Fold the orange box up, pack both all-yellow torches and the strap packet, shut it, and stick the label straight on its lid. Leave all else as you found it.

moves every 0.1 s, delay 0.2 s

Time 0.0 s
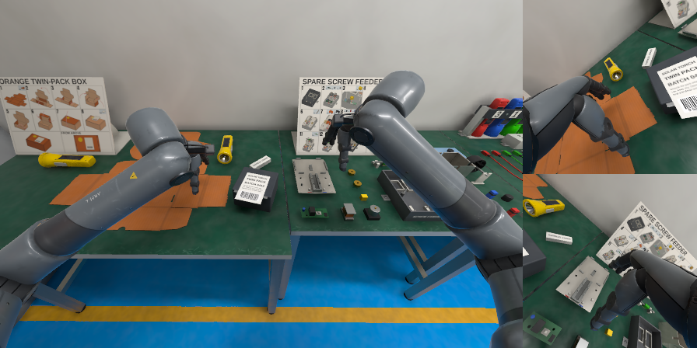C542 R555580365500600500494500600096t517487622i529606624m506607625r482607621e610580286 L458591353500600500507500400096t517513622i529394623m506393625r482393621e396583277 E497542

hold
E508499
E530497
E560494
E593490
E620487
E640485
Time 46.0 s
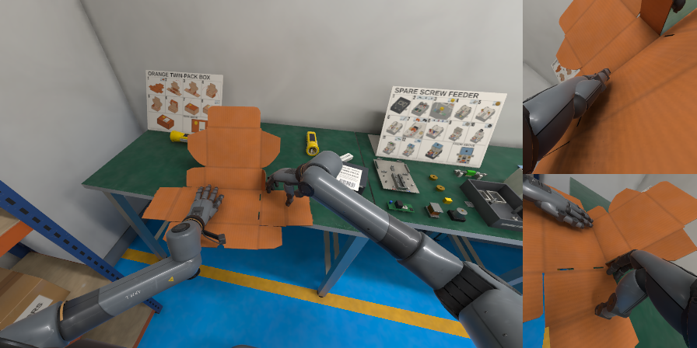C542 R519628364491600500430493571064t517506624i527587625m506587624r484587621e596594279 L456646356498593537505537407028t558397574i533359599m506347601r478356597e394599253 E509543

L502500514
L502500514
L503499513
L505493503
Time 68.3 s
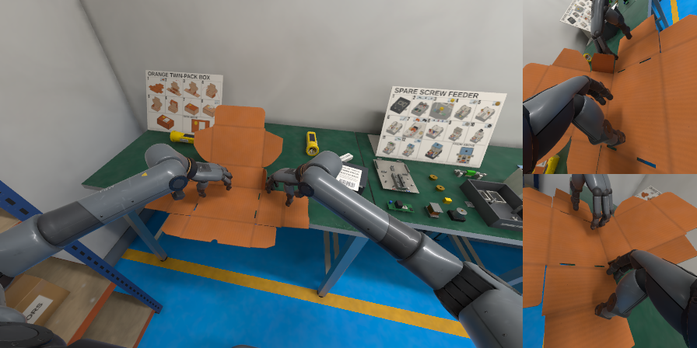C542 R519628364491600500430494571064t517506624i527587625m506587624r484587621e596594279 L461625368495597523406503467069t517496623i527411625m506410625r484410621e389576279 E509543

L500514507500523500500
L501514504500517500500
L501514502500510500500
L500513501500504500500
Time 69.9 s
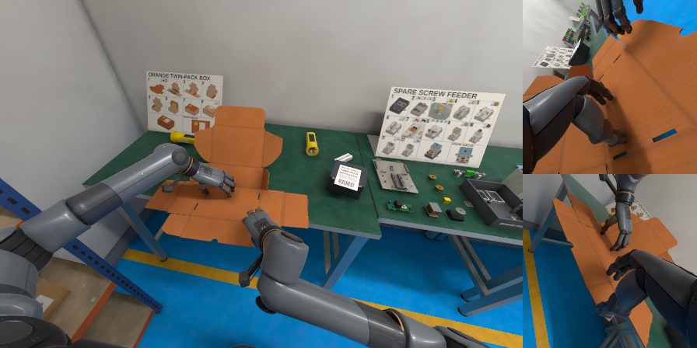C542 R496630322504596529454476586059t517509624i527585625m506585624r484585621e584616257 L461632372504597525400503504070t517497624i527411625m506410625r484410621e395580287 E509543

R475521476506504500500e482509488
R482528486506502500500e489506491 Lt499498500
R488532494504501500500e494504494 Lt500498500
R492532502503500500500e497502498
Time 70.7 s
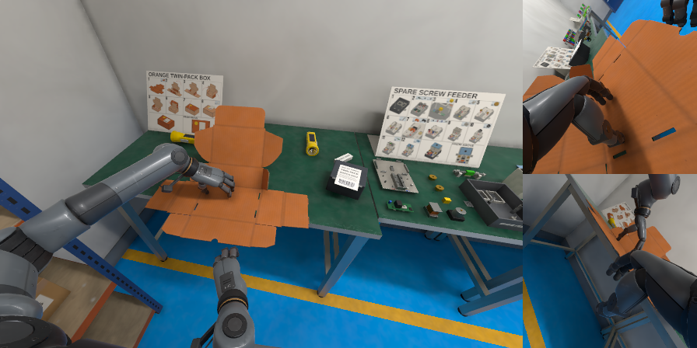C542 R481650309507590543462462584060t517509624i527585625m506585624r484585621e575620252 L461632372504597525400504504069t516496623i527410625m506410625r484410621e395580287 E509543

R503520521 Lt501498501
R502513514
R501505506 Li500495500
Lt502498501
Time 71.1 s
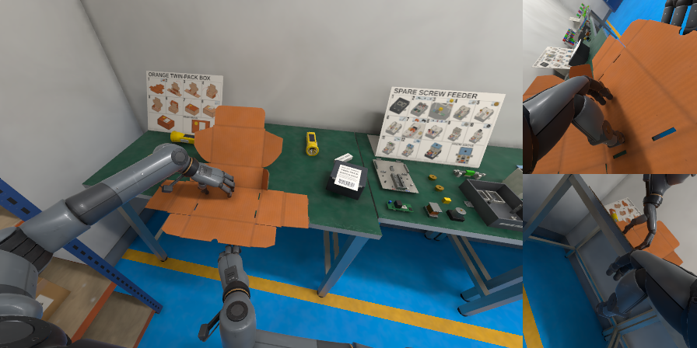C542 R482659317507590543462463584060t517509624i527585625m506585624r484585621e575620254 L461632372504597525400503504070t516497623i527410624m506410625r484410621e395580287 E509543

R500501502500500500500
hold
R499499502 Li500495500
R499489498
R499478495e502499501 L499516500t502498500
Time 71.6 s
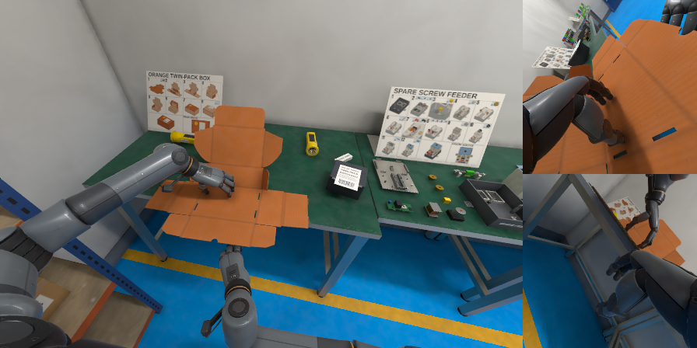C542 R482659317507590543462462584060t517509624i527585625m506585624r484585621e575620254 L461632372504597525400503504069t516496624i527411624m506410625r484410621e395580287 E509543

R500473496499500500500e502499503
R500471498498500500500e500499503
R500470501497499500500
R500470503496498500500 Lt502499500
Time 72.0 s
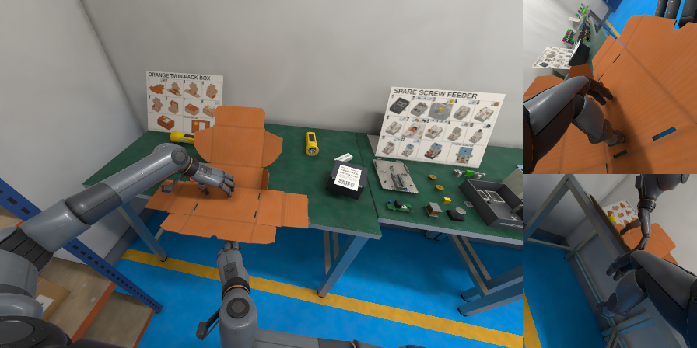C542 R482646314506591542461464585060t517509624i527585625m506585624r484584621e575620254 L461632372504597525400503504069t516496624i527410625m506410625r484410621e395580287 E509543

R501471506494498500500r500502499
R503472510493498501500r500503499 Lt503499500
R503473515492498501500e496496514
R504475518491497500500r500504500
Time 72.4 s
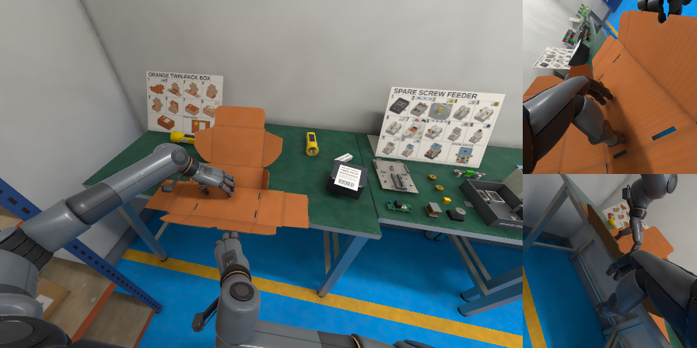C542 R482635316505594535459470586060t517509624i527585625m506585624r484583621e574619256 L461632372504597525400503504069t516496623i528410625m506410625r484410621e395580287 E509543

R504477521491497500500r500505500
R505480525490498501500 Lt503499501
R505484528490498501500e495490522 Li500495500
R505487530490497500500r500504500e501483531
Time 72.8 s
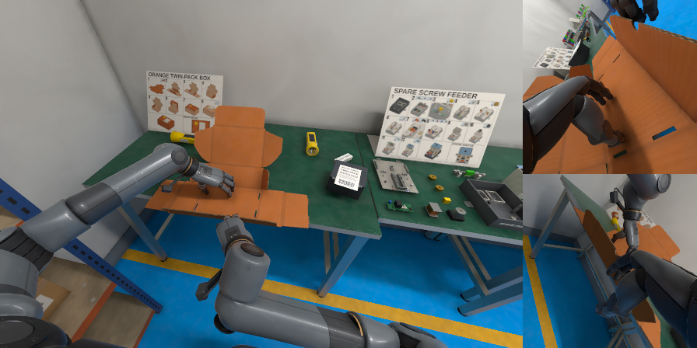C542 R484625323503597522456481588060t517509624i527585625m506585624r484584621e571617263 L461632372504597525400503505070t517496623i528410625m506410625r484410621e395580287 E509543

R505492532490498500500e501483528
R505497534491499501500r500505500e498488520
R505504533494499501500
R505511531496499500500
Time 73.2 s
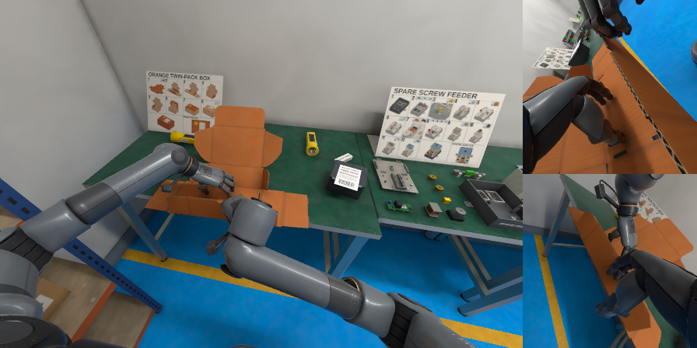C542 R486620335501600508453493588060t517509624i527585625m506585624r484585621e570610274 L461632372504597525400503505069t517496624i527410625m506410625r484410621e395580287 E509543

R504517529
R503518524 Lt503500500
R502507509
R502497494
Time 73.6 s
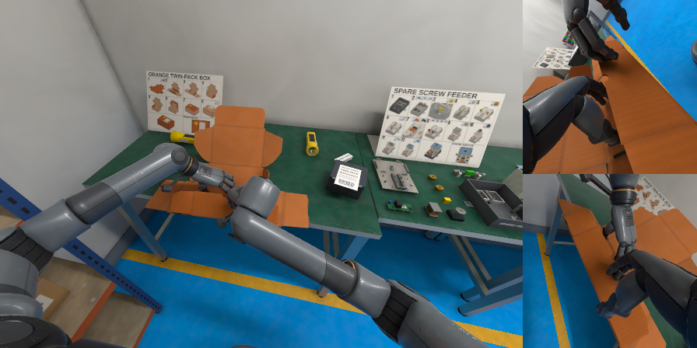C542 R486624345501600506452495588060t517509624i527585625m506585624r484580620e570608278 L461632373504597525400503504069t517496624i528410625m506410625r484410621e395580287 E509543

R500493486r499510501
R498492481500500500500r499508500
R496495478503501500500
R495499476505502500500r500503500 Lt503500501
